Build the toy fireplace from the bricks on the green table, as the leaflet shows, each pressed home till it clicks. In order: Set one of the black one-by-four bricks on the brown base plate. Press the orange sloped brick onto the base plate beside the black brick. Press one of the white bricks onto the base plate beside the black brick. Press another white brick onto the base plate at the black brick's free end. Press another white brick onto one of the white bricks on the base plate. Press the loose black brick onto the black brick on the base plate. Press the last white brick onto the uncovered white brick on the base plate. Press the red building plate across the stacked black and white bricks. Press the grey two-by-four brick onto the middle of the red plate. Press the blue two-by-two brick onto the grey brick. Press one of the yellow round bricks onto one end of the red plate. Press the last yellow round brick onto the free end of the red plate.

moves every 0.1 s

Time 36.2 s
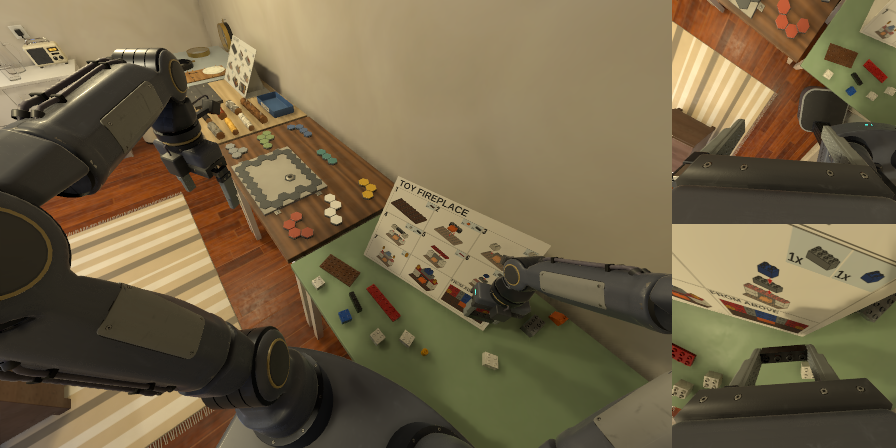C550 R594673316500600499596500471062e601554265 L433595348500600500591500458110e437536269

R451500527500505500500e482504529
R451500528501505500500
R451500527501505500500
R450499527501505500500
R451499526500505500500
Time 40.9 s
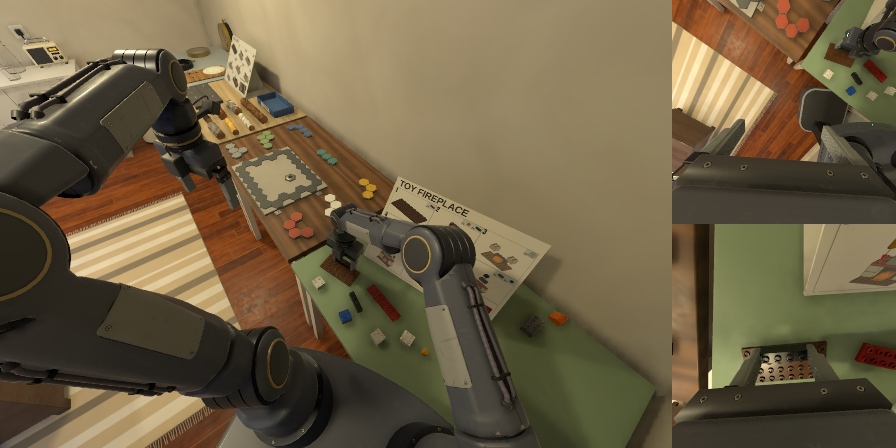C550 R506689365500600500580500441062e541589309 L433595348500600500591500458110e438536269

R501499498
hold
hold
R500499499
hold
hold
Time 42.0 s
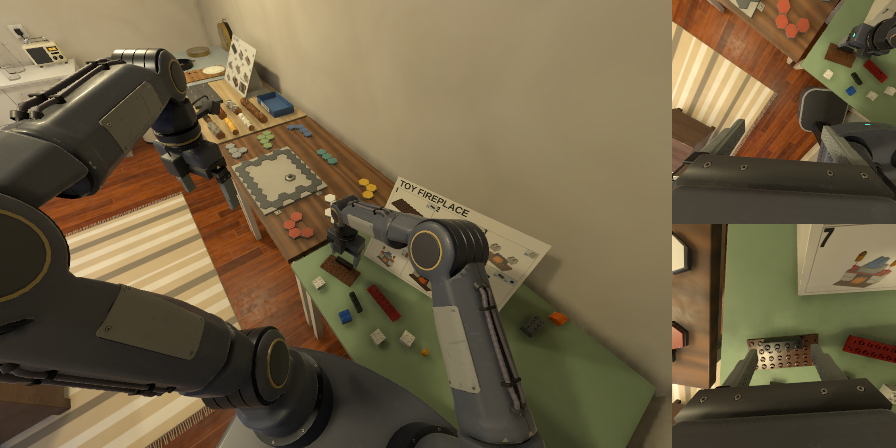C550 R506678364500600501580500440075e543583306 L433595347500600500591500458110e438536269

R512447486500507500500e517463483
R519454477499513500500e521460479
R529467468499516500500
R535480462500516500500
R538492458500516500500
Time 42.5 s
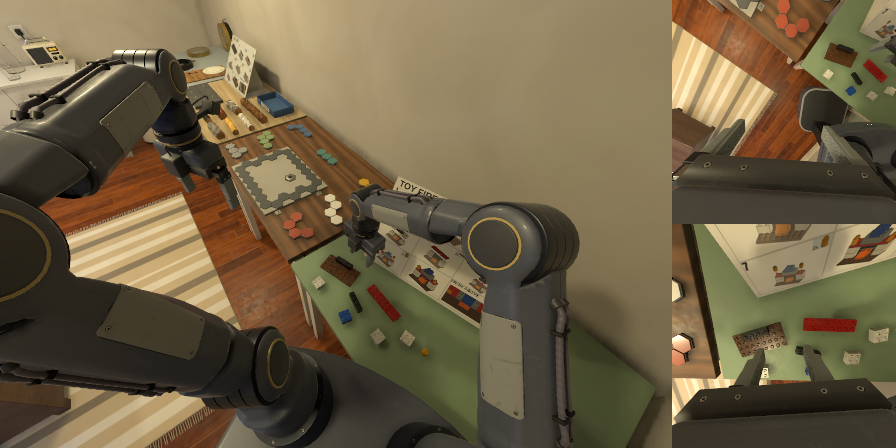C550 R519660351500600501564500423054e553562295 L433595347500600500591500458110e438536269

R539497457500517500500
R539500456499517500500
R539500456499516500500
R539499457500516500500
R540499456500516500500
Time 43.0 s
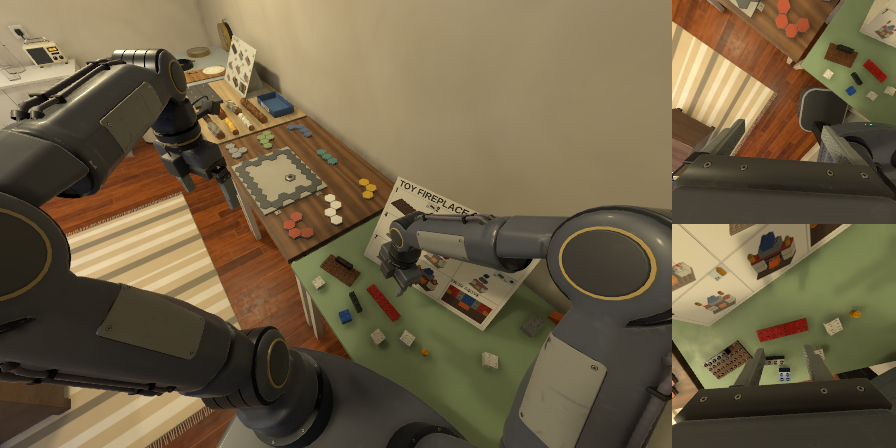C550 R539660329500600501539501408054e564548280 L433595348500600500591500458110e437536269

R540499456500516500500
R540500458499516500500
R542500461499516500500e521489470
R545499464499516500500e522491470
R548499468500516500500e521493471
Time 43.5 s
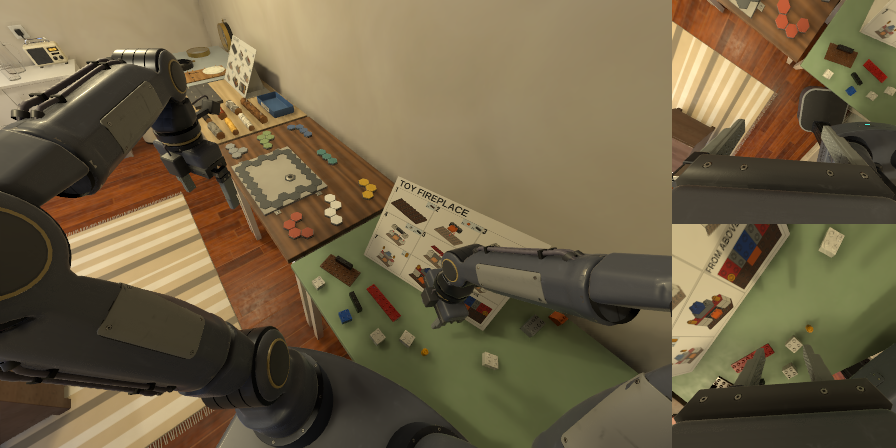C550 R561660310499600500511500401054e574541264 L433595348500600500591500458110e437536269

R551499472500516499500e519495473
R553500478500516499500
R555500483500517500500
R556499490500517500500
R558499496500516500500
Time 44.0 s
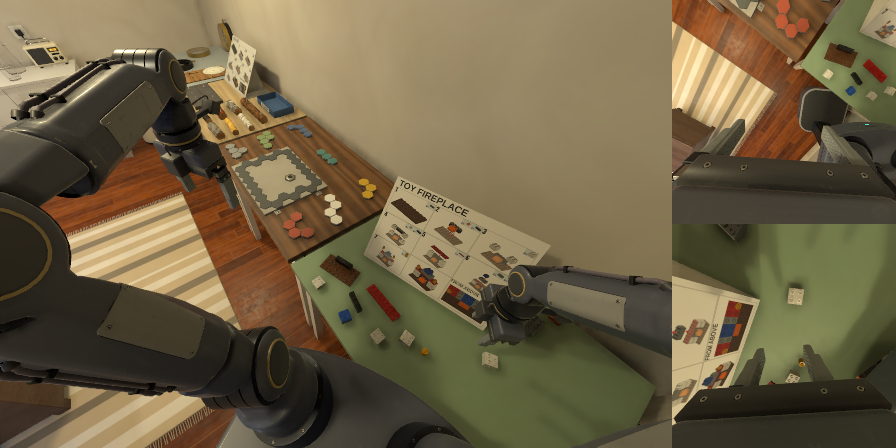C550 R586660302499600500484500401054e584540253 L433595348500600500591500458110e437536270

R558500502499516499500
R557500506499516499500
R556500510500516499500
R555499511501516500500
R555499513500516500500
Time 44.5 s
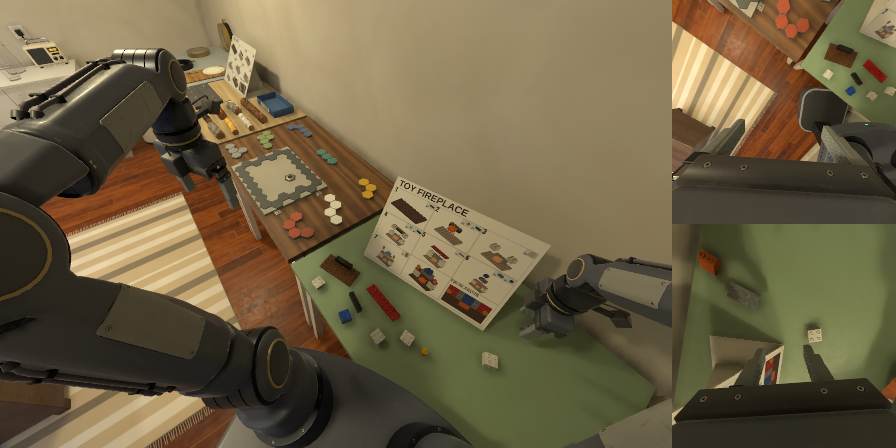C550 R618660306499600500454500411054e592545257 L433595348500600500591500458110e437536269

R556499514500517499500
R556500514500516499500
R555500513501516499500
R556500513501516500500
R554502513500516500500
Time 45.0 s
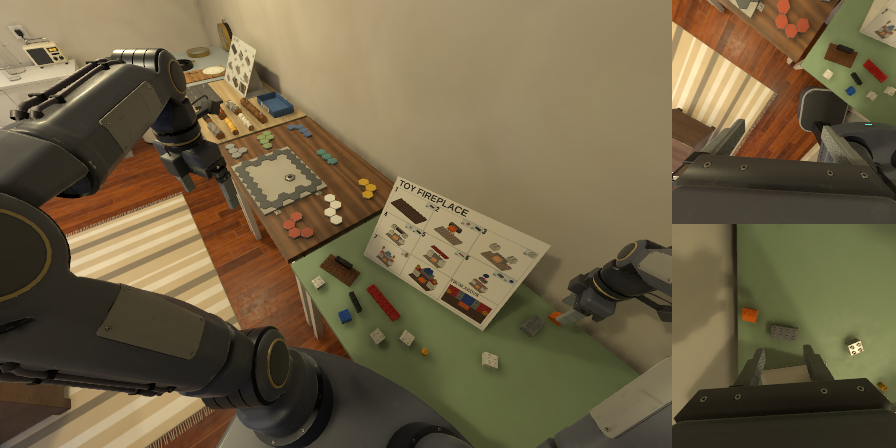C550 R647660314499600500431499428054e601555266 L433595348500600500591500458110e437536269

R553509513500517500500
R548520512500516499500
R536533508501516499500
R522541505501515499500
R511538502500511499500
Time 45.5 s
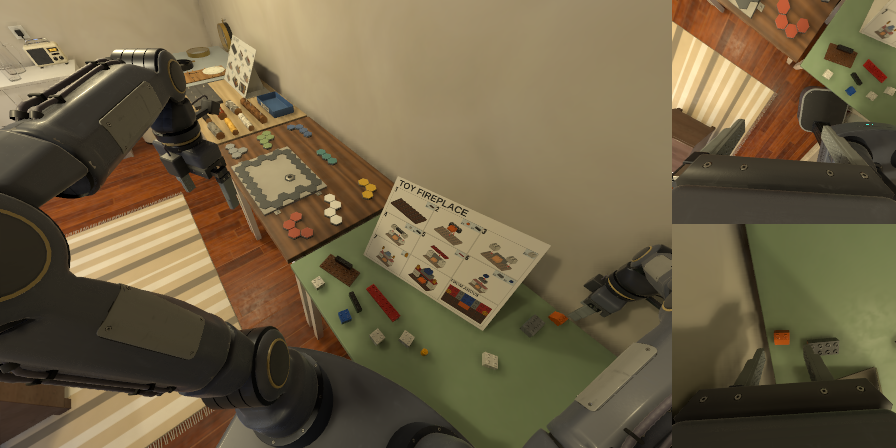C550 R664670318500600501416501445054e611572275 L433595347500600500591500458110e437536269

R500498500500500501500
hold
R500501499
hold
hold
R496508499500501500513
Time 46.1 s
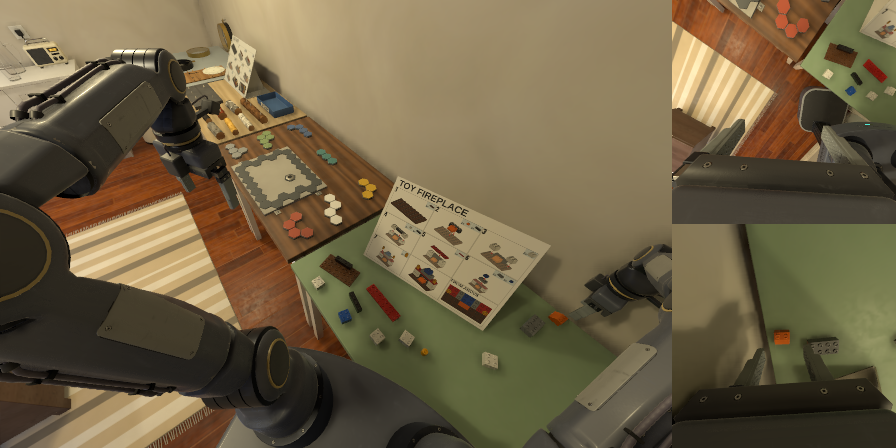C550 R664670318499600500416499446054e612573275 L433595348500600500591500458110e437536269

R493517499
R493523499499501499500
R493525499499502499500
R496525500500502499500
R498525499
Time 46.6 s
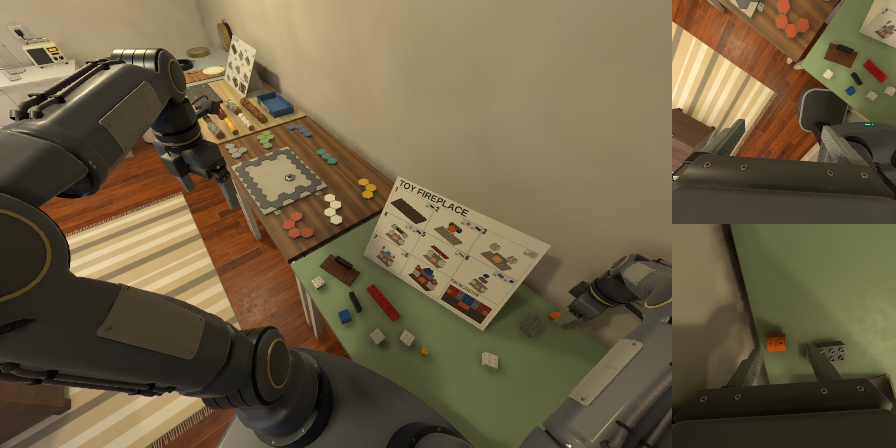C550 R661682318500600499415500448067e612577278 L433595347500600500591500458110e437536269

R499524499
R499520499500500500460
R500512500500500500460
R500505499500500500460
hold
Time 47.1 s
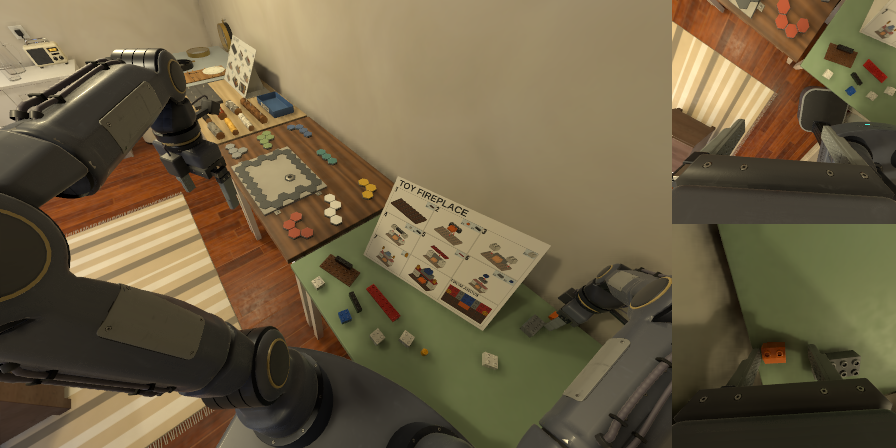C550 R661690318500600499414499448067e614582280 L433595347500600500591500458110e437536269

hold
R500498499500500499460
R499499500500500499461
R499499500
hold
